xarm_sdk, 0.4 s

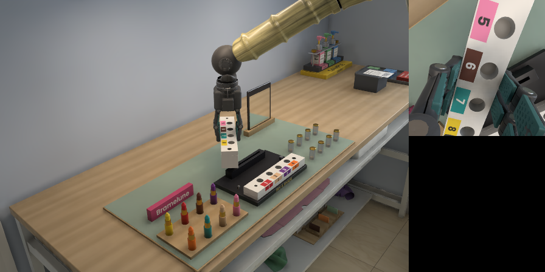R 803 -152 982, 1 0 -100, -74 -67 0, 48. Base. Camera 82 685 1519, 63 -64 -44, -73 -68 -5
arm.set_servo_cartesian([803.0, -151.7, 982.4, -179.9, -0.3, -48.0])
arm.set_gripper_position(362)
base.move(0.0, 0.0, 0.0)

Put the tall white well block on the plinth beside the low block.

arm.set_servo_cartesian([772.8, -151.7, 993.3, -180.1, 0.1, -15.5])
arm.set_gripper_position(288)
